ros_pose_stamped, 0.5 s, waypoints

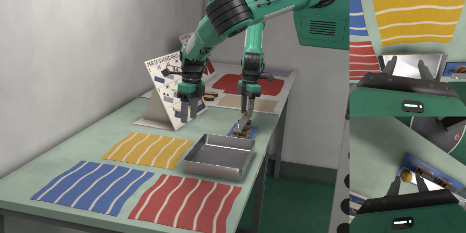R 340 -133 79, 1 0 -100, -71 71 0, 43. L 421 334 150, 0 0 -100, -8 -100 0, 61. Base. Camera -164 1933 614, 36 -90 -26, -92 -38 6
right_pose: {position: {x: 0.3403, y: -0.1331, z: 0.0788}, orientation: {x: -0.383, y: 0.924, z: 0.000, w: 0.003}}
right_gripper: {position: 0.0431}
left_pose: {position: {x: 0.4211, y: 0.3338, z: 0.1497}, orientation: {x: 0.999, y: -0.040, z: 0.000, w: 0.002}}
left_gripper: {position: 0.0605}
base: {forward: 0.0000, left: 0.0000, turn_left: 0.000}

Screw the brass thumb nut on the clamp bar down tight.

right_pose: {position: {x: 0.3384, y: -0.1359, z: 0.0777}, orientation: {x: -0.382, y: 0.924, z: 0.000, w: 0.002}}
right_gripper: {position: 0.0359}
left_pose: {position: {x: 0.4214, y: 0.3341, z: 0.1494}, orientation: {x: 0.999, y: -0.040, z: -0.001, w: 0.002}}
